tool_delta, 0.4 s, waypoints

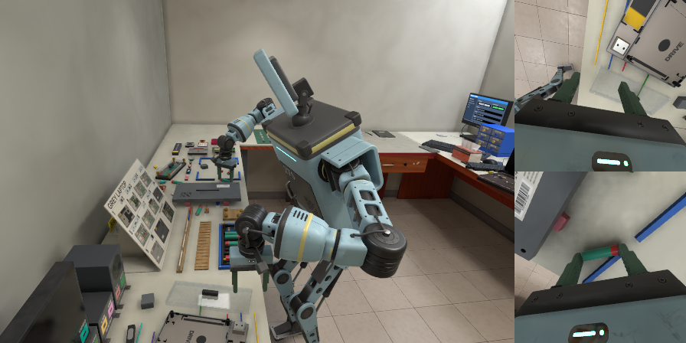R -151 709 1558, 0 100 -1, -88 0 47, 67. L 3 624 659, 1 100 0, -100 1 -9, 70. Base. Camera 1530, 1 39 92, 100 -4 0

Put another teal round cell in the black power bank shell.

R500500493500500500494 L500500500 B500500500
